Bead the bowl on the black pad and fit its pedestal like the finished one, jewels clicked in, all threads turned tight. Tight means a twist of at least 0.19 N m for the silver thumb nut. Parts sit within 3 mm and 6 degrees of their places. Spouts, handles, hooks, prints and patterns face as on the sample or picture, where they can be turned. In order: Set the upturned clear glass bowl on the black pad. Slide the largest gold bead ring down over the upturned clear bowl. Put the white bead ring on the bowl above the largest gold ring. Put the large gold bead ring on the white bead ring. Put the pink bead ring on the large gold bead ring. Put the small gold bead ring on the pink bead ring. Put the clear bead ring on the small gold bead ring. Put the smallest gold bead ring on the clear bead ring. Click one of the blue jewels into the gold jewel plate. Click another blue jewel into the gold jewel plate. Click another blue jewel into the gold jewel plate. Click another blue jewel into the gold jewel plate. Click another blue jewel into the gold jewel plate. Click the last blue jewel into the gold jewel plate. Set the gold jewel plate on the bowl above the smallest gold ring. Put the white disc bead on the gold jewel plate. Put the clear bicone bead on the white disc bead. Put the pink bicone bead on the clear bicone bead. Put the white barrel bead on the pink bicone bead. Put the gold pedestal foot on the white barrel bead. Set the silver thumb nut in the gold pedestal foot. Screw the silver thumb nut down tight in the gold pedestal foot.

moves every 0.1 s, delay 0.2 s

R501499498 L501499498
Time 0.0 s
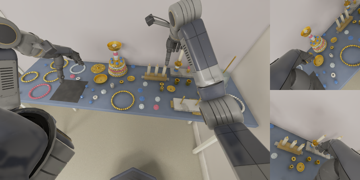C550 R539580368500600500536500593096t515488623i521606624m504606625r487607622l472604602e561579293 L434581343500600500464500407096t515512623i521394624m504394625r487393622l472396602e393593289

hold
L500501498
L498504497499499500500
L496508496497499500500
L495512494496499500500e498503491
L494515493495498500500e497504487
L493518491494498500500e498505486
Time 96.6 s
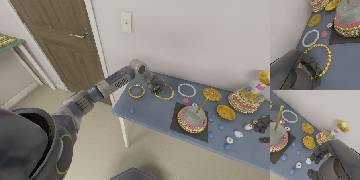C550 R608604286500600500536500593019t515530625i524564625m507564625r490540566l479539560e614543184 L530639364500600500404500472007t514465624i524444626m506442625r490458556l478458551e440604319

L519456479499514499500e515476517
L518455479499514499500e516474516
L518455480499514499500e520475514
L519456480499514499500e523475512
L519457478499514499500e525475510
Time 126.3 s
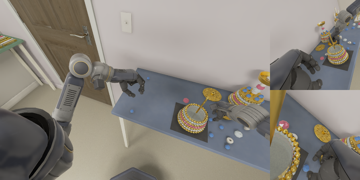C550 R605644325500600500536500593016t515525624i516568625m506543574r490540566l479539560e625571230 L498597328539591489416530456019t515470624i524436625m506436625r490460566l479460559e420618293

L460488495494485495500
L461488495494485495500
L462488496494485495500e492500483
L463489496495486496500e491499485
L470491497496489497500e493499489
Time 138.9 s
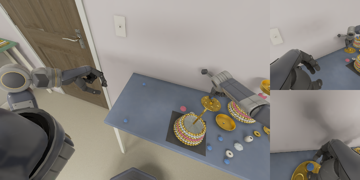C550 R621649363500600500588500548018t515524624i515570626m506544574r490541566l479539559e603577273 L465587325557582496450530419019t515470624i524436625m506436625r490460566l479460559e414622273

hold
Rt500503500i500496500
Rt500504500
Rt500504500i500496500
Rt500504500i500495500
Rt500503500
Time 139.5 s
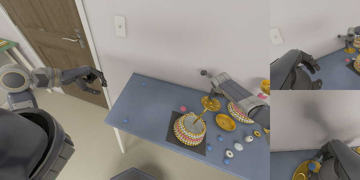C550 R621651363500600500588500548013t515527624i515567626m506544574r490541566l479539559e602578273 L465587325557582496450530419019t515470624i524436625m506436625r490460566l479460559e414622274

Rt500503500i500495500
Rt499503500i500495500
Rt499501500i500497500
Rt501511497i502488496m500500499r500500498l500500499
Rt503524491i505476489m500500497r500500497l500500498
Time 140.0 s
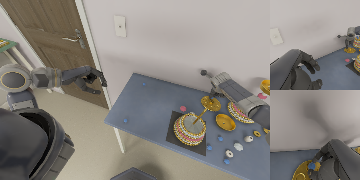C550 R621651363500600500588500548007t515530624i515562626m506544574r490541566l479539559e602578273 L465587325557582496450530419019t515470624i524436625m506436625r490460566l479460559e414622274

R500500498t505534485i507467483l501500497
R500504498t505533485i503469484m500500497r500500497
R500508499t508532485m500500497r500500497l501501497
R499513498t512529486m500500497
R500517497t514529486m500500497r500500497l500500498
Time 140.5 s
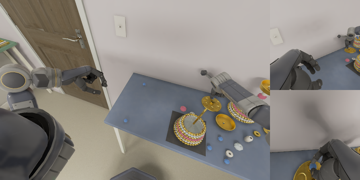C550 R621651363500600500588500548000t509536622i517558625m506544571r490541563l479539556e603578273 L465587326557582496450531419019t515470624i524436625m506436625r490460566l479460559e415622274

R501520496t510528487i505469483m500500497l500500498
R500523496i505469484m500500497r499500497l500500498
R500521496
R501517496m500500497r500501498l500501499e499503500
R502510496
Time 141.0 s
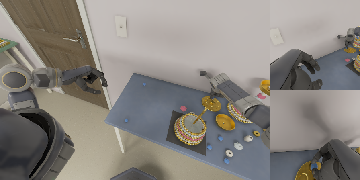C549 R622652365501600501588499548000t507537621i517559625m507544566r490540559l479540553e602580275 L466587326557582496450531419019t515470624i524436625m506436625r490460566l479460559e416622275

R502503496
R501498497t511526489m500501499r500501499l500501499
R500495496t510524491i504472486
R499496497t510521492i503479489r499501499
R500498498t508514495i502487493m500500501
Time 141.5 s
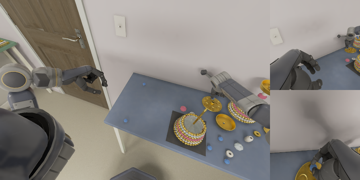C550 R621650363500600500588500548000t509542620i518550622m507545563r490542557l478541551e602578273 L465587326557582496450530419019t515470624i524436625m506436625r490460566l479460559e414622274

Rt509513495i502489494l500500501
Rt506492506i497511506m500499511r500498510l501498509
Rt506492506
Rt507495505i498508505
Rt507489503i498511503r500500502
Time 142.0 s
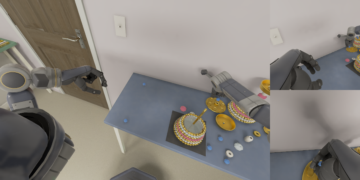C550 R621650363500600500588500548000t508546621i518546622m507544569r490541562l479540556e603577273 L465586325557582496450530419019t515470624i524436625m506436625r490460566l479460559e414622274

Rt508480502i498520502
Rt507480502i498521502
Ri499512500
hold
hold
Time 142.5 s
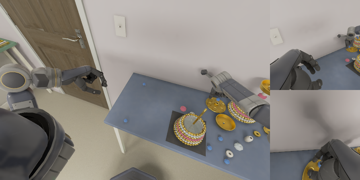C550 R621650363500600500588500548014t515527624i515567626m507544574r490540566l479539560e603577273 L465586325557582496450530419019t515470624i524436625m506436625r490460566l479460559e414622274

hold
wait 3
R505500497
R509501495
R510501494
R510501494
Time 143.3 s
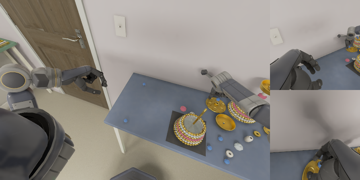C550 R622650362500600500588500548017t515524624i515569625m507544574r490540566l479539560e603577273 L465587325557582496450530419019t515470624i524436625m506436625r490460566l479460559e414622274

R510501494
R510501494
R510501494
R509501495
R505500497
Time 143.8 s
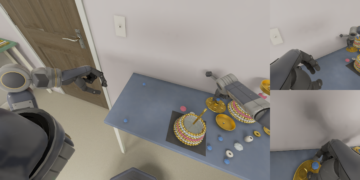C550 R627651360500600500588500548017t515524624i515569625m507544574r490540566l479539560e605578270 L465586325557582496450530419019t515470624i524436625m506436625r490460566l479460559e414622274

R502500498
hold
Rt500505500i500496500
Rt500506500i500495500
Ri500495500
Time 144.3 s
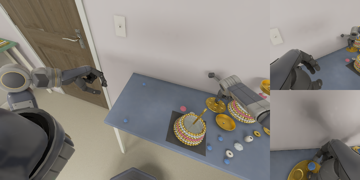C550 R630651358500600500588500548017t515524624i515569625m507544574r490540566l479539560e606579269 L465587325557582496450530419019t515470624i524436625m506436625r490460566l479460559e414622274

Rt500505500i500495500
Rt500504500i500495500
Rt500502500i500494500
Rt501507498i501493498m500499499r500500499l500500499
Rt501514495i502486495m500500497r500500497l500500497
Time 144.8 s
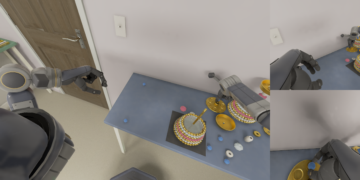C550 R630651358500600500588500548008t515531625i515563626m507544574r490540566l479539560e606579269 L465587325557582496450530419019t515470624i524436625m506436625r490460566l479460559e414622274

R499499499t502521492i503481492
R499496499t502520493m500500497r500500497l501500497
R500493499t502521493i503481493m500500497r500500497l501501497
Rm500500497
Rm500500497r500500497l500500498
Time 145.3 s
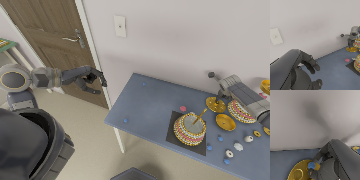C550 R630651358500600500588500548005t515532624i515560625m507544571r490540563l479539557e606578269 L465587325557582496450530419019t515470624i524436625m506436625r490460566l479460559e414622274

Rm500500497r500501497l500500498
hold
R499499499m500500497r500501497l500501498e499497502
R494500499e499496501
R489501499m500500497r500501498l500501498
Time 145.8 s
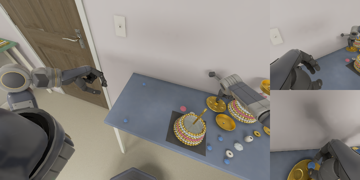C550 R630650358500600500588500548005t515532624i515560625m507544566r490541559l479540553e606578268 L465587325557582496450530419019t515470624i524436625m506436625r490460566l479460559e414622274

R484502498
R480501498
R479499498m500501499r499502499
R479499499
R480499499
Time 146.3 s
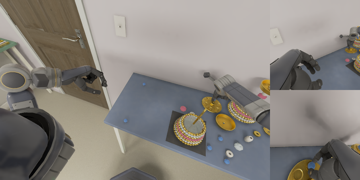C550 R622651358500600500588500548005t515532624i515560626m507544563r490542556l478541551e606577269 L465586325557582496450530419019t515470624i524436625m506436625r490460566l479460559e414622274

R482499498
R489499498
hold
hold
hold
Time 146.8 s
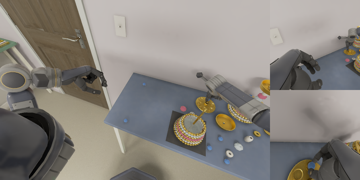C550 R614651358500600500588500548006t515532624i515560626m507545563r489543556l478541551e605578270 L465586325557582496450530419019t515470624i524436625m506436625r490460566l479460559e414622274

hold
R501489499
R501481499e503489501
R500485499
R500495499
R500506499
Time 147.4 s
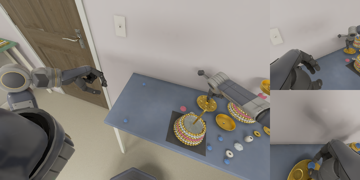C550 R614646358500600500588500548006t515532624i515560626m507545563r489543556l478541551e606576270 L465587325557582496450530419019t515470624i524436625m506436625r490460566l479460559e414622274

R500512499
R500508499
hold
hold
R501503497t502523491i504477490
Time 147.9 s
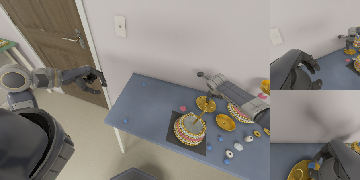C550 R614649358500600500588500548006t515532624i515560626m507545563r489543556l478541551e606577270 L465587325557582496450530419019t515470624i524436625m506436625r490460566l479460559e414622273

R502506496t503526490i505475489
R502508497i505474488
R501509498
R500510499t504527489
R499513499
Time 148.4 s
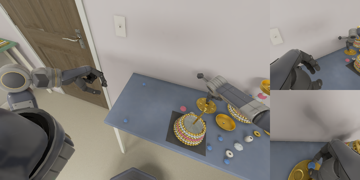C550 R615652358500600500588500548005t514532624i516560625m507545563r489543556l478541551e606578269 L465587325557582496450530419019t515470624i524436625m506436625r490460566l479460559e414622274

R499516498
hold
R499510498
R500502499e501496501
R500496499
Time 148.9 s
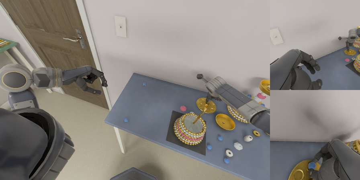C549 R616652359501600501588499548005t514532624i516560625m507545563r489543556l478541551e606579271 L466587326557582496450531419019t515470624i524436625m506436625r490460566l479460559e415622275

R499493499
R499492498
hold
hold
hold
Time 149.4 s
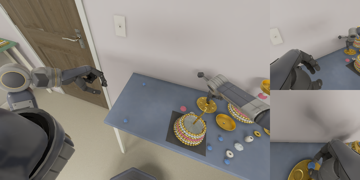C550 R615650357500600500588500548005t515532624i516560625m507545563r489543556l478541551e606577269 L465586325557582496450530419019t515470624i524436625m506436625r490460566l479460559e414622274

hold
hold
hold
R500501499
R500504499t502521493i503481493
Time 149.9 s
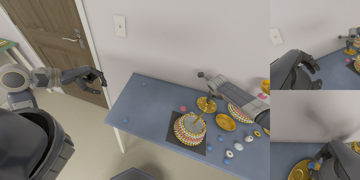C550 R615650358500600500588500548005t515532624i516560625m507545563r489543556l478541551e606577269 L465586325557582496450530419019t515470624i524436625m506436625r490460566l479460559e414622274

Rt501507498i501493498
Rt500499500i500501500
Rt500498500i500502500
Rt500497500i500503500
Rt500496500i500503500
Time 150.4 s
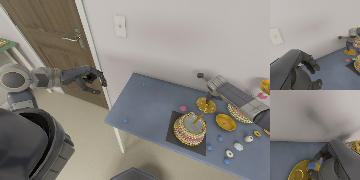C550 R615651358500600500588500548007t514531624i515561625m507545563r489543556l478541551e606577270 L465586325557582496450530419019t515470624i524436625m506436625r490460566l479460559e414622274

Rt501495500i500506500m500499505r500498504l500500503
Rm500499504r500499503l500499503
Rm499498507r500498507l501498506
Rm499499507r500499504l501499503
R500498499r500500504l500500503
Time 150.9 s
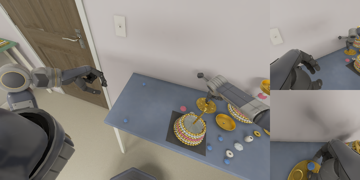C550 R615651358500600500588500548016t515525624i515568625m507544567r490542559l478541554e606577270 L465586325557582496450530419019t515470624i524436625m506436625r490460566l479460559e414622274

R500487499m500501503r500500502l500500502
R499476497m500501502r500500502
R496474488500496500500r500500502
R492476477500492500500m500500501r500500502l501500501e521486476
R488479466500489500500r500499501e525485467
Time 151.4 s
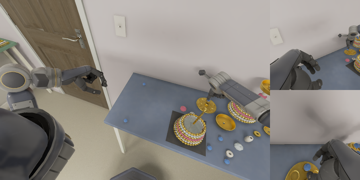C550 R614644357500600500587500549017t515524624i516569625m506544573r490541564l478540558e607575269 L465586325557582496450530419019t515470624i524436625m506436625r490460566l479460559e414622274

R485482457500486500500r500499501e525486462
R483484454500484501500e523489457
R483487454500483501500e519491456
R483491454499483500500e515492457
R482495453499483500500e511494457
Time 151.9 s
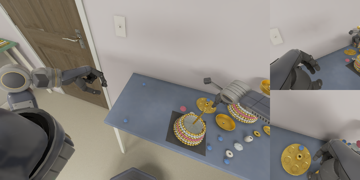C550 R607634336500600501572499569017t515524624i516569625m506544574r490540566l479540559e620568250 L465587326557582496450530419019t515470624i524436625m506436625r490460566l479460559e414622274

R482501453500483501500e508497454
R482508454500484501500e505497456
R483513454499484501500
R483516455499484500500
R483517457500484500500e496500459
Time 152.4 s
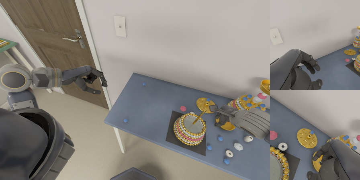C550 R597634311500600500547499588017t515524624i516569625m506544574r490540566l479540559e626565224 L465587326557582496450530419019t515470624i524436625m506436625r490460566l479460559e414622274

R485517460500485501500
R488514468500488501500
R491510477500492500500
R495505487499496500500
hold
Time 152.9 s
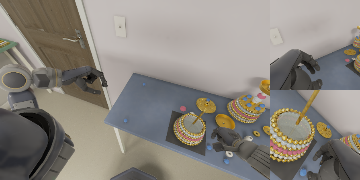C550 R589643290500600501522499598017t515524624i516569625m506544574r490540566l479540559e623566202 L465587326557582496450530419019t515470624i524436625m506436625r490460566l479460559e415622274

R500499500500500500500
R500499500
hold
R499501499
R499509499
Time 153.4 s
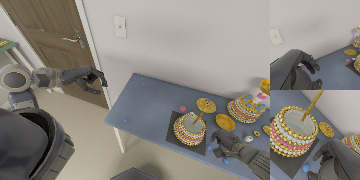C550 R588644288500600500520500598017t515524624i516569625m506544574r490540566l479540559e623565200 L465587326557582496450530419019t515470624i524436625m506436625r490460566l479460559e414622274

R499517499
R500519500
R500517500
R499510499
hold
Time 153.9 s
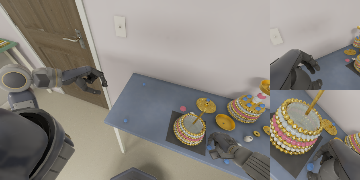C550 R588651289500600500520500598017t515524624i516569625m506544574r490540566l479540559e622571199 L465587326557582496450530419019t515470624i524436625m506436625r490460566l479460559e414622274

hold
Rt500504500i500496500
Ri500495500
Rt500504500
R500500499t500504500i500495500
Rt500504500i500495500
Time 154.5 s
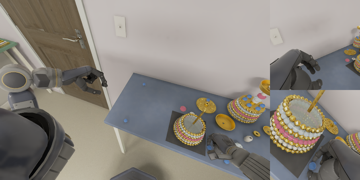C550 R588653288500600500520500598013t515527624i516566626m506544574r490540566l479540559e621574199 L465587326557582496450530419019t515470624i524436625m506436625r490460566l479460559e415622274

Ri500495500
Rt500499500i500498500
Rt500506498i501493497m500500499r500500499
Rt501513496i502487495m500500497r500500497l500500498
Rt502518494i503484494
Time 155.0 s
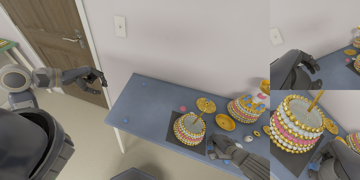C550 R588653288500600500520500598008t515530624i516562626m506544574r490540566l479540559e621574199 L465587326557582496450530419019t515470624i524436625m506436625r490460566l479460559e415622274

R500498499m500500497r500500497l501500497
R500494499i502485495m500500497r500500497
R500488499m500500497l501501498e503487504
R499483500t502515495m500500497r500500497l500500498
R499480500
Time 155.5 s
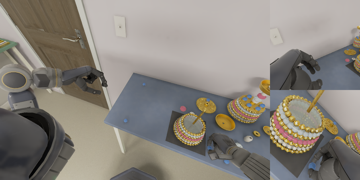C550 R588652288500600500520500598005t515532624i517560625m506544570r490540562l479540556e621573199 L465587326557582496450530419019t515470624i524436625m506436625r490460566l479460559e414622274

R499480499i503484494m500500497r500501497l500500498
R499483499
R500491499m500500497r500501498l500501498
R500498499
Rm500501498r500501498
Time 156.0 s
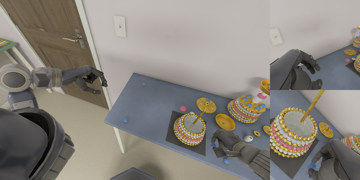C550 R588642288500600500520500598005t515532623i516560625m506544566r490541558l478540553e623563200 L465587326557582496450530419019t515470624i524436625m506436625r490460566l479460559e414622274

Rm500501498l500501499
hold
Rr500502499
R501496506
R504492517
R507487528
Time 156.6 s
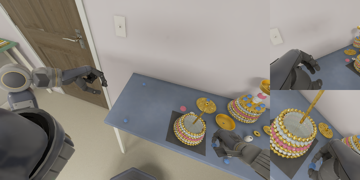C550 R588641289500600500520500598006t515532624i516560625m507545563r490543556l478542551e623563200 L465587326557582496450530419019t515470624i524436625m506436625r490460566l479460559e414622274

R509484537e506481538
R510482542e504479541
R510481544e501481540
R510484545
R510489546
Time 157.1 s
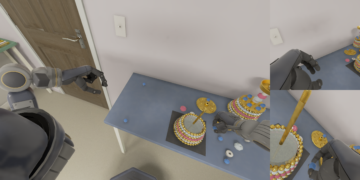C550 R593633308500600500520500598006t515532624i516560625m507545562r490543556l478542551e626555216 L465586326557582496450530419019t515470624i524436625m506436625r490460566l479460559e414622274

R511497547e495500540
R511503547e494505538
R510509546e492512538
R509514545e490516537
R509517542e488520536
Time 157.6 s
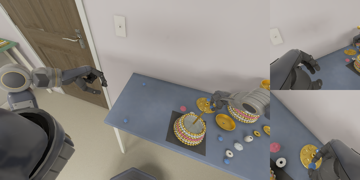C550 R599631334500600500520500598006t515532624i516560625m507545562r490543556l478542551e624552238 L465587326557582496450530419019t515470624i524436625m506436625r490460566l479460559e414622274

R509518541e485520535
R508519535
R506521523
R503521511
R502520503
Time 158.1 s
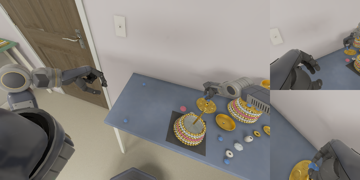C550 R604641357500600500520501598006t515532623i516560625m507545562r490543556l478542551e617562257 L465587325557582496450530419019t515470624i524436625m506436625r490460566l479460559e414622273

R501516499
hold
hold
hold
R499504499t503518494i503481493
